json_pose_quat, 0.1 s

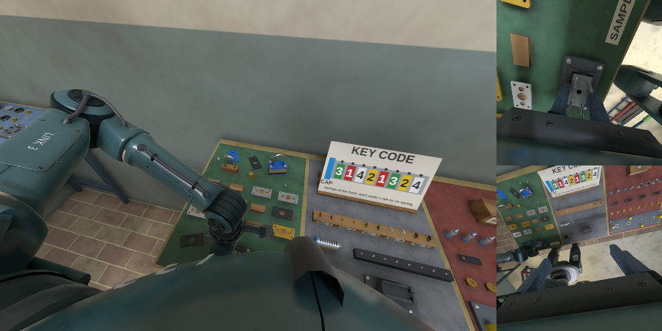R 337 -246 1371, 0 0 -100, 0 -100 0, 110. L 258 111 883, -5 5 -100, -100 1 5, 34. Base. Head 14 48. Camera 106 19 1411, 65 16 -74, 24 -97 0
{"right": {"position": [0.337, -0.246, 1.371], "rotation": [0.000, -1.000, 0.000, 0.000], "gripper": 0.110}, "left": {"position": [0.258, 0.111, 0.883], "rotation": [0.000, 0.703, -0.710, -0.036], "gripper": 0.034}, "base": [0.000, 0.000, 0.000], "head": [0.246, 0.837]}

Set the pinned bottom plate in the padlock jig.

{"right": {"position": [0.336, -0.245, 1.371]}, "left": {"position": [0.259, 0.111, 0.880], "rotation": [0.002, 0.703, -0.710, -0.038], "gripper": 0.001}, "head": [0.245, 0.836]}
